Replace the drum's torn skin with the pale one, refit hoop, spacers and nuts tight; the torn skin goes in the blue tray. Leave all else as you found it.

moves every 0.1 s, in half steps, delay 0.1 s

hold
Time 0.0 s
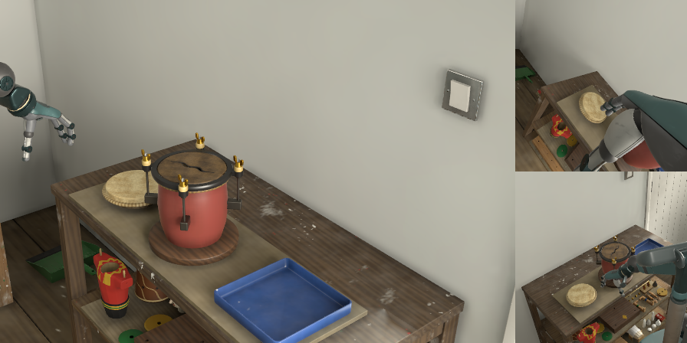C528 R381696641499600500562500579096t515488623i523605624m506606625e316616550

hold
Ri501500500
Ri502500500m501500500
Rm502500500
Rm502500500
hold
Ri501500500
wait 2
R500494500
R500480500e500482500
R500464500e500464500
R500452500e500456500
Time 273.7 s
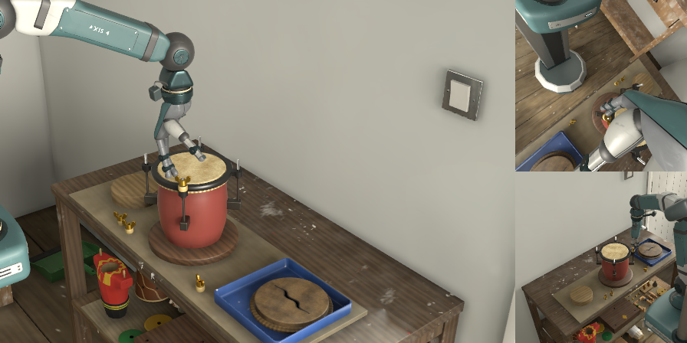C528 R467681596546580461440560553096t515488623i524606624m506606626e387594568

R512520528500394500500
R506526524500410500500
R503518514500446500500
R501506506
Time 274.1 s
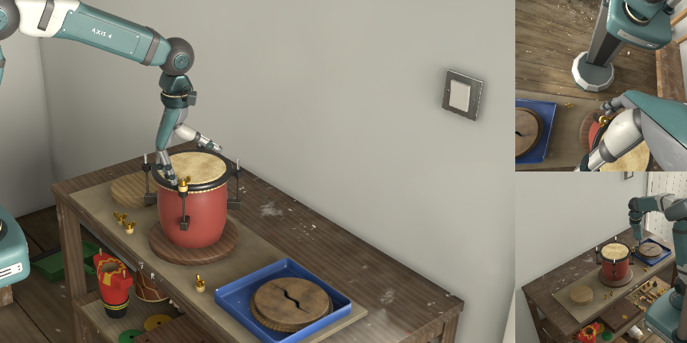C528 R471685604559580510421560487096t515488623i524606624m506606626e388595569

hold
hold
R496500497500546500500
R491500496500590500500
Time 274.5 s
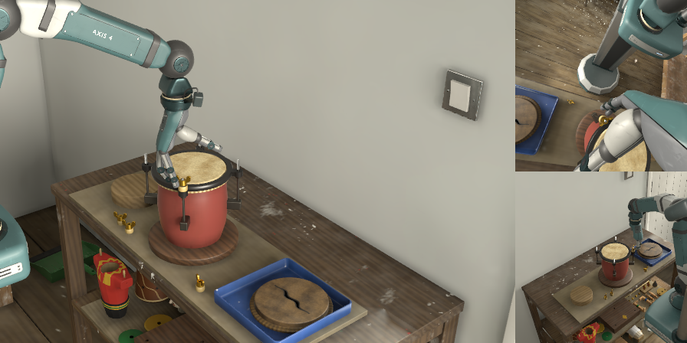C528 R471686605558580515423560480096t515488623i524606624m506606626e388595570

R487500496500608500500
R485500492500610500500
R483500493500612500500
R482500496500612500500
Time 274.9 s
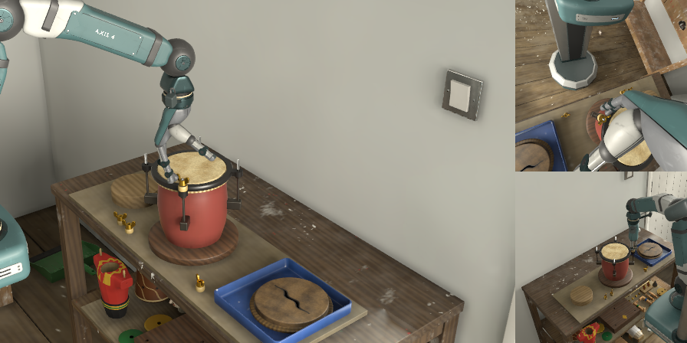C528 R469686602553580472429560537096t515488623i524606624m507606626e390595571

R482500500500612500500
R483500502500612500500m498501499
R485500505500612500500
R484500508502612499500
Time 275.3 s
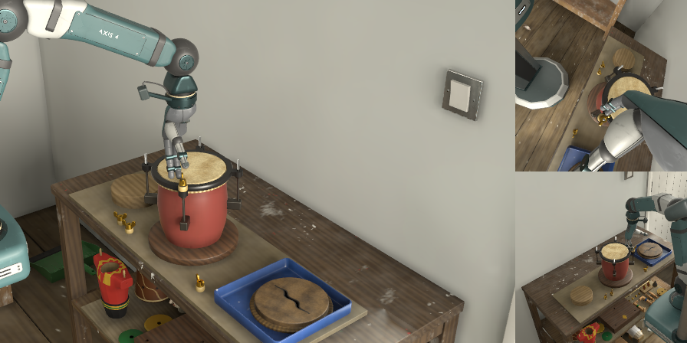C528 R463686601514580441480560577096t515488623i524606624m507606625e391596571

R487500514501612497500
R489500514500612500500
R493500517500612500500
R497500517500612500500m498500501
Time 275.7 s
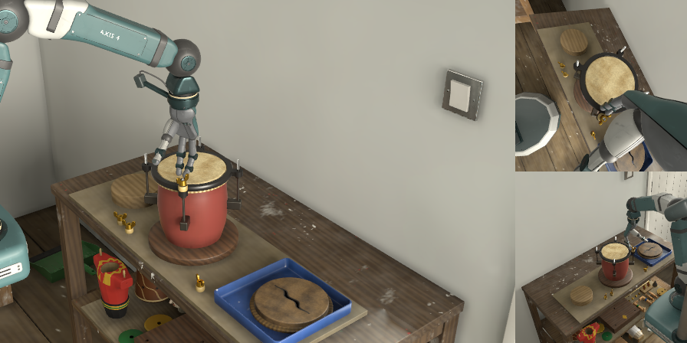C528 R458686603466580450544560566096t515488623i524606624m507607625e392596571

R499500516502612499500
R502500517502612499500m497499501
R505500515500612500500
R509502513500612500500
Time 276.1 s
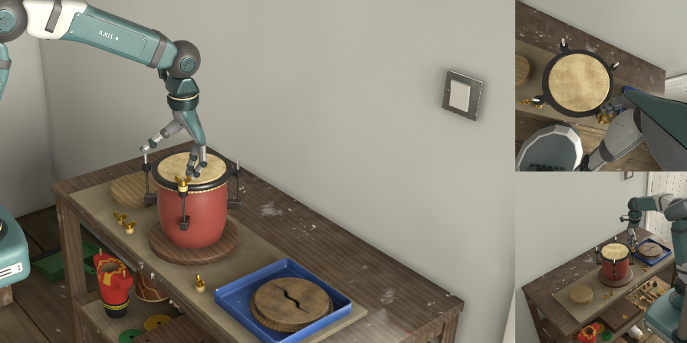C528 R457686609441580491579560512096t515488623i524606624m507608625e391596570

R512502510500612500500m498498500
R512500510500612500500
R514500506500612500500
R515500503500612500500
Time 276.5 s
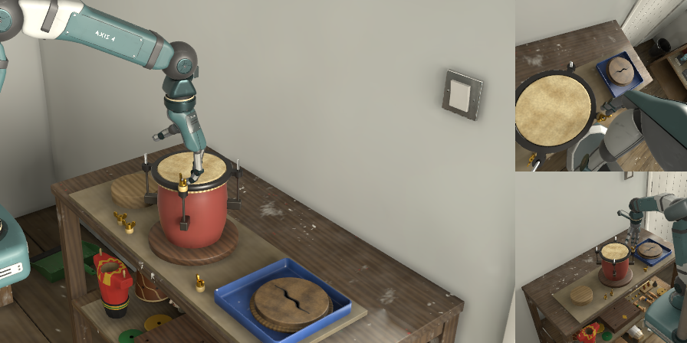C528 R460686614454580538562560449096t515488623i524606624m506607625e389595570

R513500500501612502500
R514500497499612503500
R513500495499612503500
R512500494500612500500m499498501
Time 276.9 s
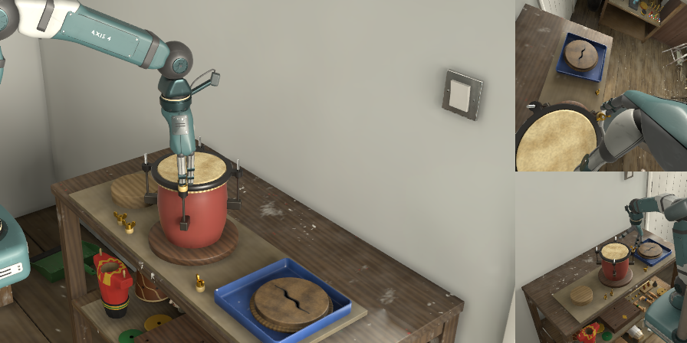C528 R465686615492580560512560421096t515488623i524606624m506607625e388595569

R510500488500612500500
R508500489500604500500
R504500495500564500500
R502500499498524501500
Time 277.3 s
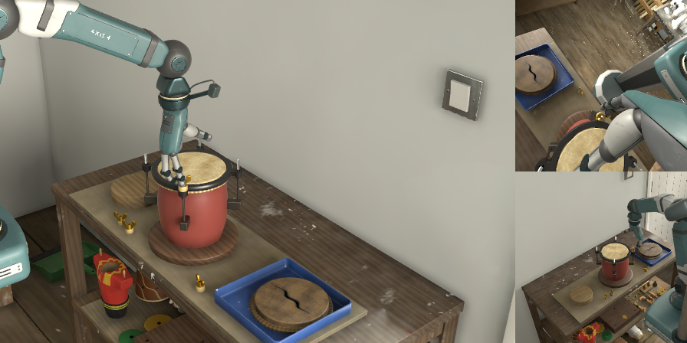C528 R470686612542580543445561443096t515488623i524606624m506606626e388595570

hold
R499500503500500500500m498499500
R497498504500492500500
R491486505500462500500
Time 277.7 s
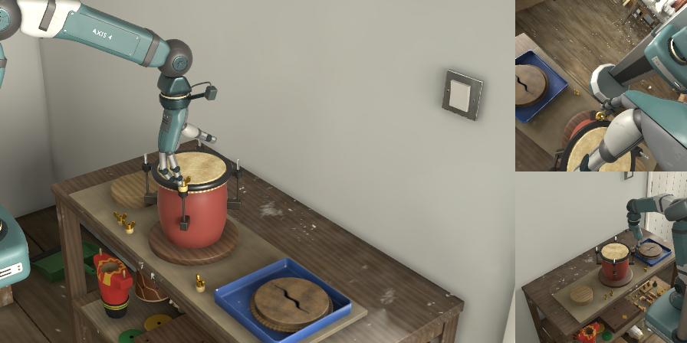C528 R470686611546580539439560449096t515488623i524606624m506606626e388595570

R485474510500428500500m499499499
R478476514500404500500
R474486515500392500500m501501500
R471494513500386500500m501501500
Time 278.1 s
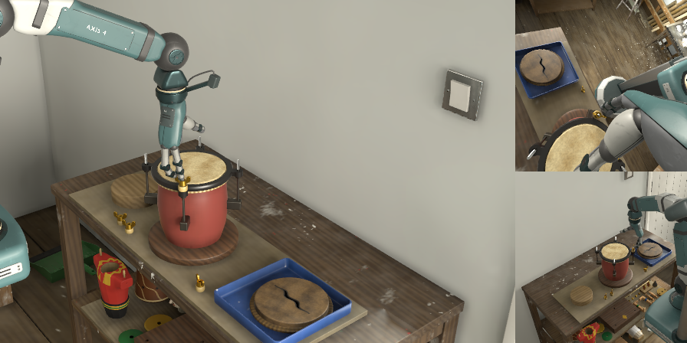C528 R467682613529580553462560430096t515488623i524606624m505605625e385594569

R468498507500386500500
R468500498500386500500m501500500
R470500490500384500500
R471500483500386500500
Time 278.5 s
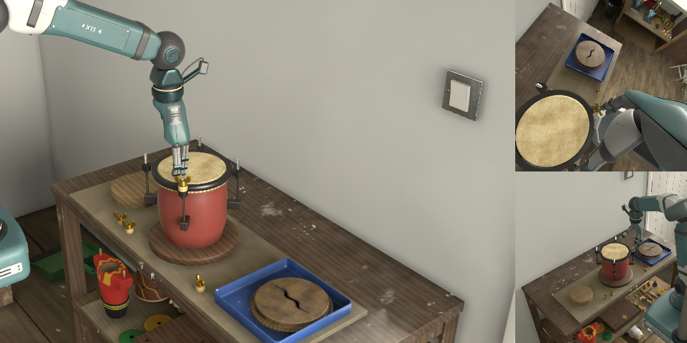C528 R458681616474580554535560428096t515488623i524606624m506606625e384593568

R474500480500386500500
R480500474500386500500
R485500470500384500500
R493500468500386500500
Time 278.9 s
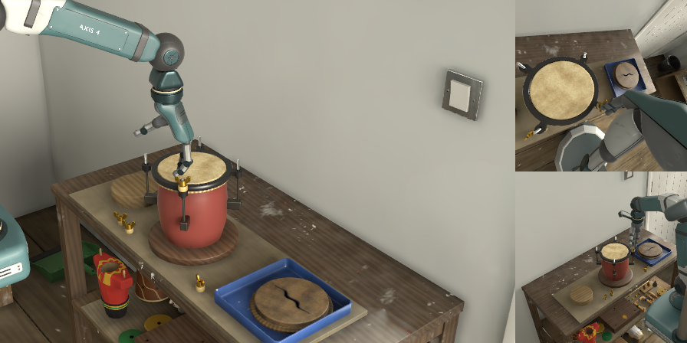C528 R451681610442580516577560479096t515488623i524606624m506606625e383593567

R499500467500386500500
R508500467500386500500
R513500469500384500500
R519500472498386501500
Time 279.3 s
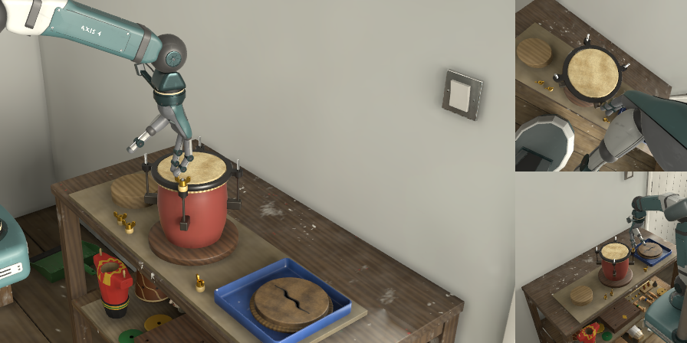C528 R451681601451580466566560545096t515488623i524606624m507606625e384593567

R524500477498386501500
R528500481500386500500
R529500487500384500500
R531500495500386500500
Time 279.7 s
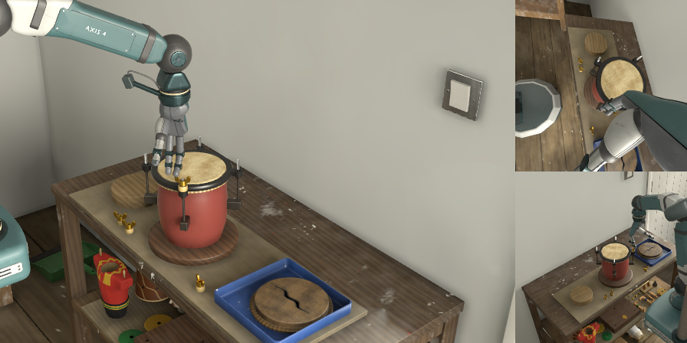C528 R458681594493580440509560579096t515488623i524606624m507606625e386594567

R533500503500386500500
R532498510500386500500
R529500517500384500500
R525504523500386500500
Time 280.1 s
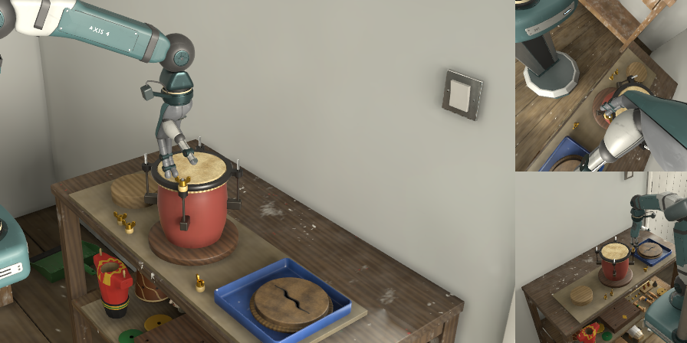C528 R466681595541580456446560559096t515488623i524606624m507606625e387594568

R520510526500388500500
R514520527500394500500
R506526524500410500500
R502518517500446500500
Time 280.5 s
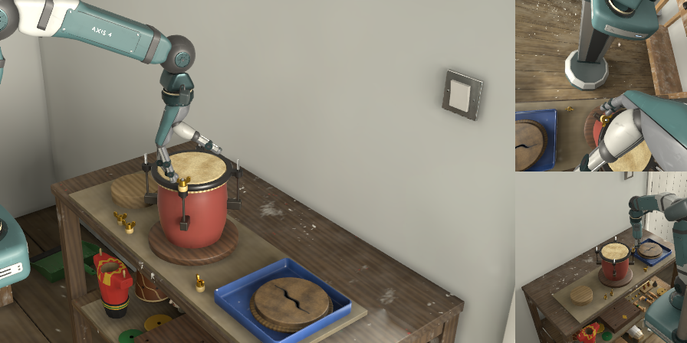C528 R471684602560580500420560499096t515488623i524606624m507606625e388595569

R501506506
hold
R499500498500500500500
R500500500
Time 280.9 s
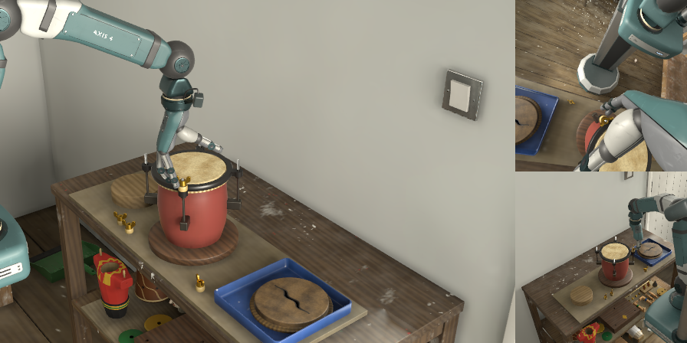C528 R472686605558580515422560480096t515488623i524606624m507606625e389595570

R500500500500508500500
R495500498500546500500
R489500497500586500500
R486500494500604500500
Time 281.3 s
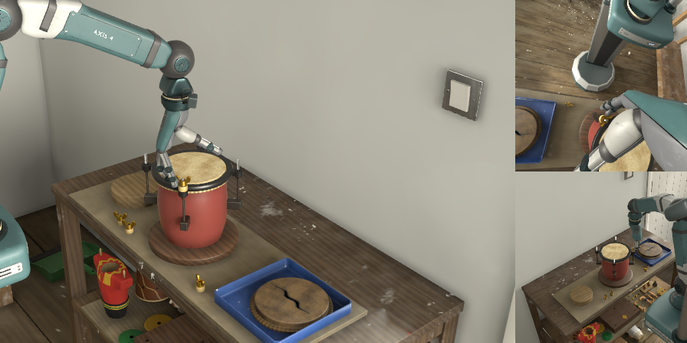C528 R471686604560580501420560499096t515488623i524606624m507606625e389595570

R485500492500610500500
R483500493500612500500
R482500496500612500500m498501500
R482500500500610500500
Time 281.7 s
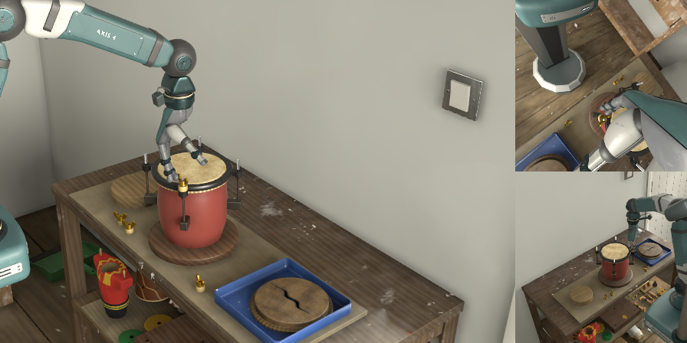C528 R467686601541580456445560558096t515488623i524606624m508606625e390596571

R481500503500612500500m497501500
R483500506500612500500
R485500510501612497500
R488502513501612497500m498500500
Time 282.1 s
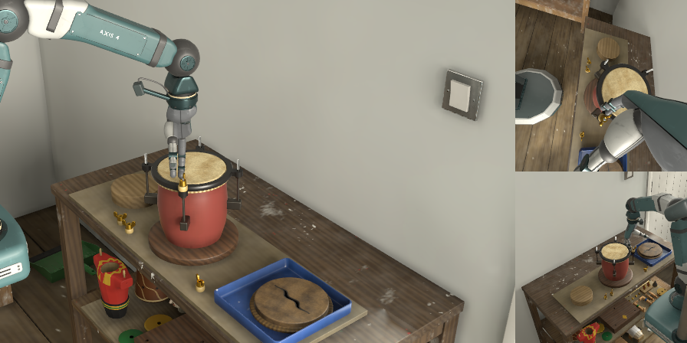C528 R461686601496580440505560580096t515488623i524606624m507607625e391596571

R489502514500612500500
R493500517500612500500
R496500518500612500500m498499500
R500500518500612500500
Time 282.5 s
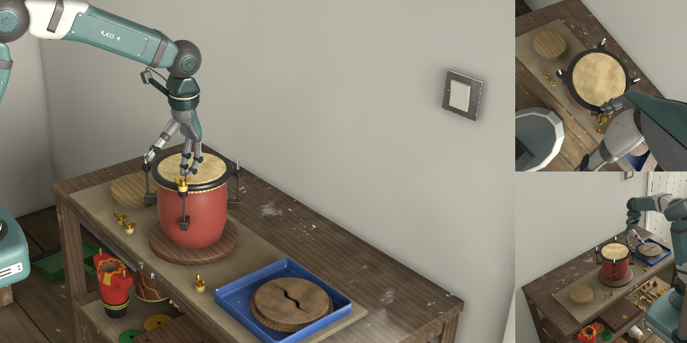C528 R457686606453580463563560549096t515488623i524606624m507607625e391596571

R504500516500612500500
R507502514500612500500
R509500513500612500500
R510500511500612500500m498498501
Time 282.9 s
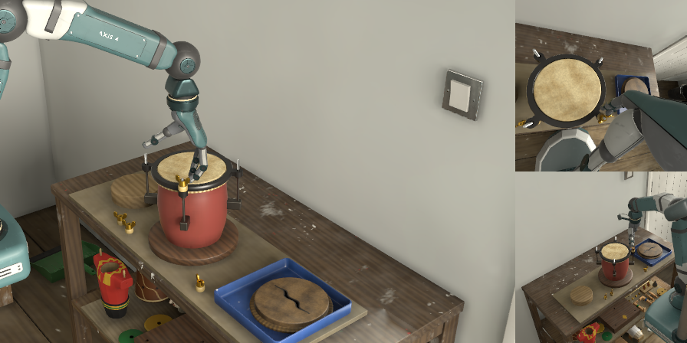C528 R458686611441580510579560487096t515488623i524606624m506607625e391596570

R511500508500612500500
R514500506500612500500
R515500503500612500500
R515502499500612500500
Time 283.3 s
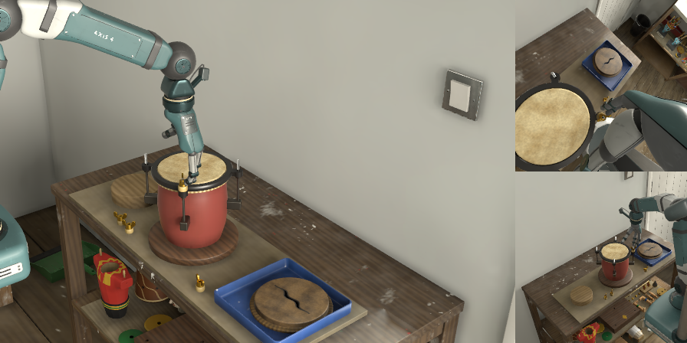C528 R462686615468580551543560433096t515488623i524606624m506607625e389595570

R514502497500612500500
R513500495501612502500
R512500494499612503500
R509500491501612502500m499499500
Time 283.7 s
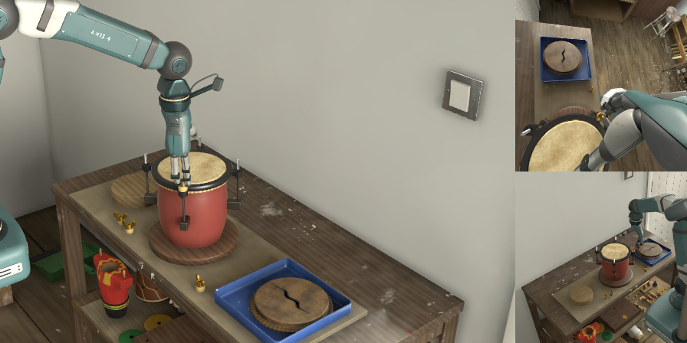C528 R468686614516580558479560423096t515488623i524606624m506606626e388595569

R508500489500604500500
R504500494500566500500
hold
hold
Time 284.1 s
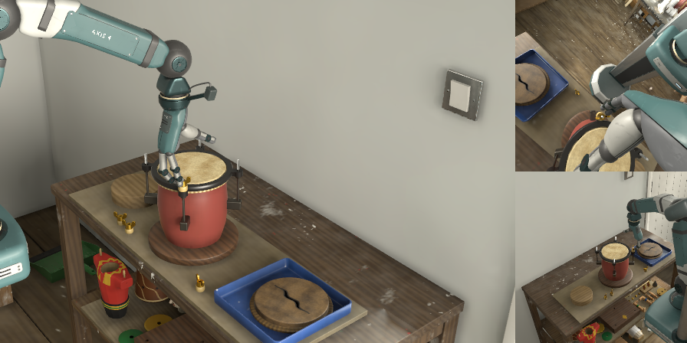C528 R470686611546580539439561449096t515488623i524606624m507606625e388595570

hold
R492486506500462500500
R485472510500424500500
R478474514500402500500
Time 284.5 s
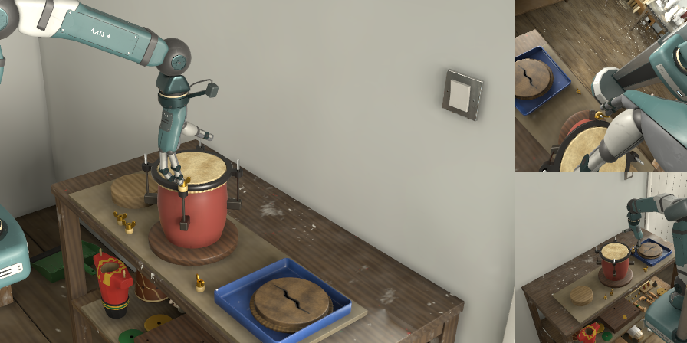C528 R469684612538580547450560438096t515488623i524606624m506606625e387595570

R474486515500390500500m500501500
R471496513500386500500m501501500
R468498507500386500500
R468498498500386500500
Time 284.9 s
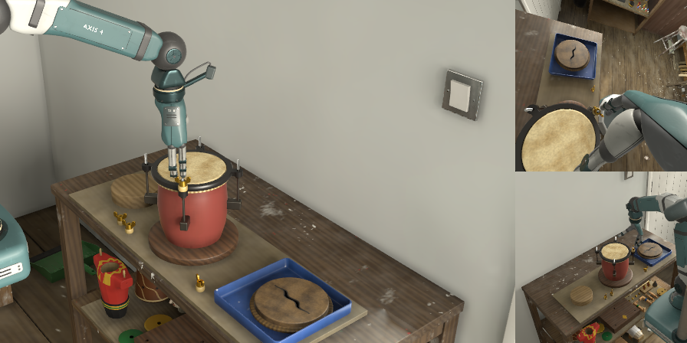C528 R461682616492580560511560421096t515488623i524606624m506606626e384594568

R470500490500386500500
R472500485500386500500
R474500480500386500500
R480500474500386500500
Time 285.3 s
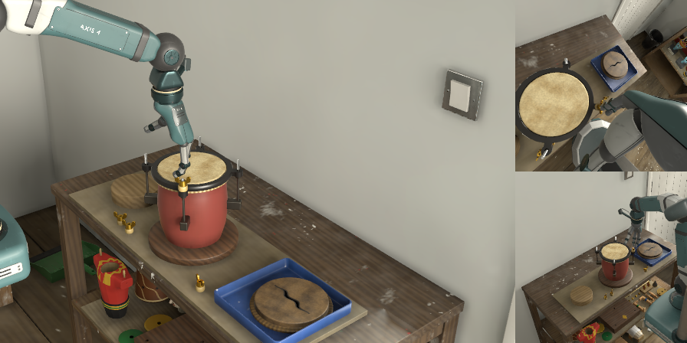C528 R453681613450580533567560456096t515488623i524606624m506606626e383593567

R485500470500384500500
R493500468500384500500
R499500467500386500500
R508500467498386501500
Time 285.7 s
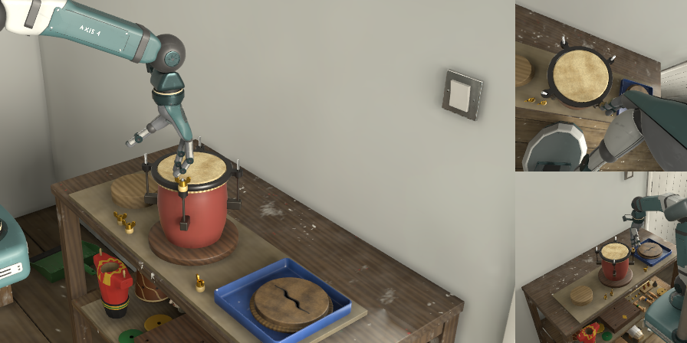C528 R450682604443580484577560522096t515488623i524606624m506606626e383593567

R513500469498386501500
R519500472500386500500
R523500475500384500500
R528500481500384500500
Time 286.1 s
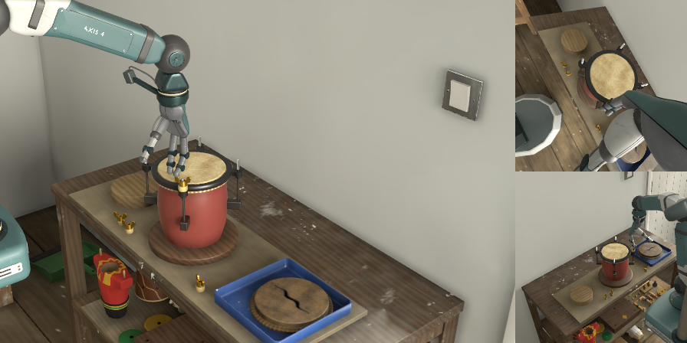C528 R455682596475580446534560573096t515488623i524606624m506606626e385594567

R532500488500386500500
R532500497500386500500
R533500503500386500500
R532500510500386500500
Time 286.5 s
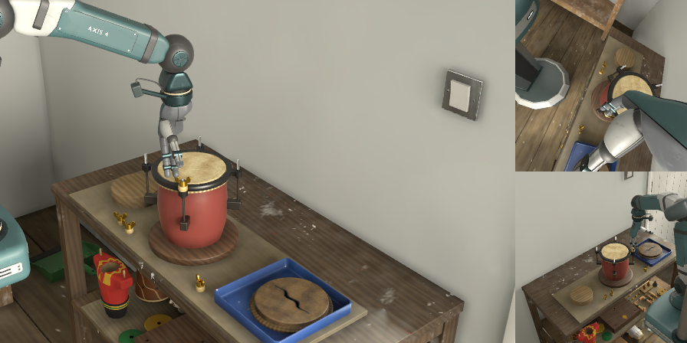C528 R463682594525580445467560573096t515488623i524606624m506606626e386594568

R528500515500386500500
R523504522500386500500
R518508527500388500500
R514520527500396500500
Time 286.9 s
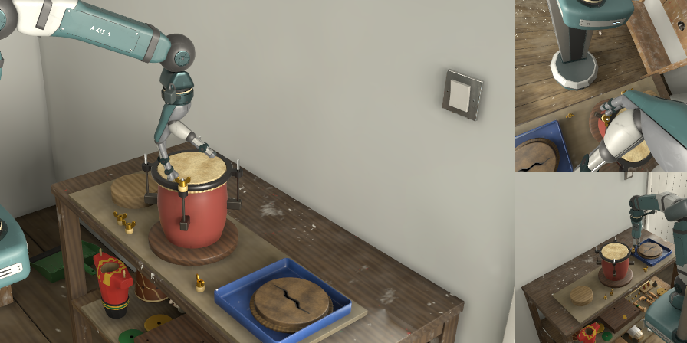C528 R470682599558580483424560523096t515488623i524606624m506606626e387594569

R508526525500410500500
R504518516500444500500
hold
hold
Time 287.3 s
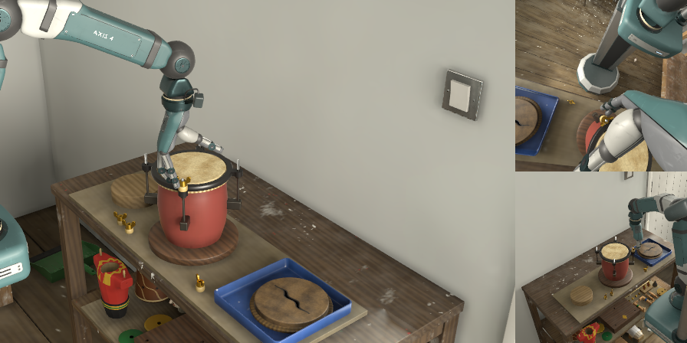C528 R472686605558580515423560480096t515488623i524606624m506606626e389595570

hold
hold
R495500498500546500500
R489500497500590500500
R486502494500608500500
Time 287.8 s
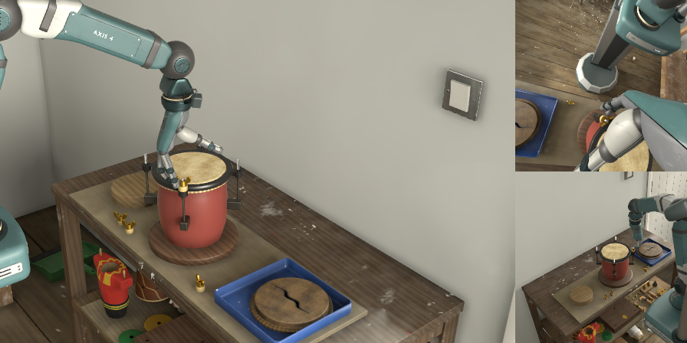C528 R472686604560580507421560491096t515488623i524606624m506606626e389595570

R485502492500610500500
R481500494500612500500
R480500497500612500500
R482500500500612500500
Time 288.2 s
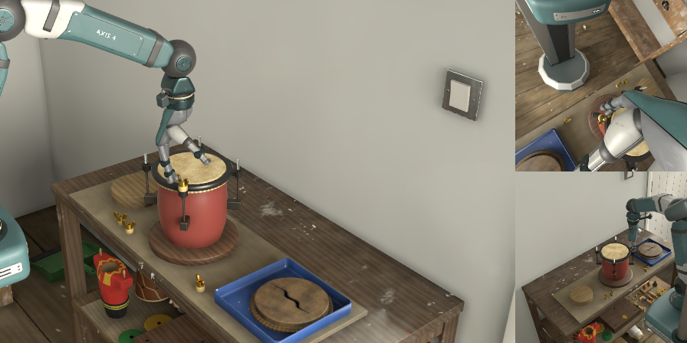C528 R467686601546580461439560551096t515488623i524606624m508606626e390596571

R481500503500612500500m498501499
R483500506500612500500m498502499
R485500510502612499500m497502499
R488500513501612497500
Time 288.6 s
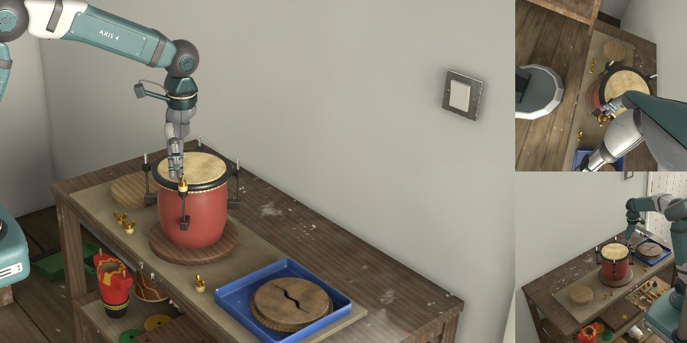C528 R462686601508580440489560579096t515488623i524606624m507606625e391596572

R490500516500612500500
R494500519500612500500
R497502517500612500500m498500500
R499500516502612499500
